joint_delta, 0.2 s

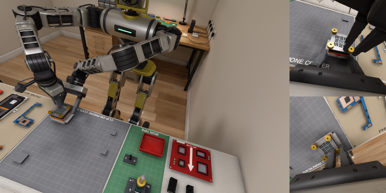R joints 94 33 -103 90 -86 79 70, 482 -139 65, 0 0 -100, -23 -97 0, 14. L joints 90 -18 -121 83 -136 83 -56, 469 -115 23, 78 9 -61, 11 -99 0, 66. Torso joints 379. Base. Camera 747 325 571, -69 -18 -70, -37 92 13

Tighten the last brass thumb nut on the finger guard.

R500500499500500500663494 L500500500500500500500484 B500500500
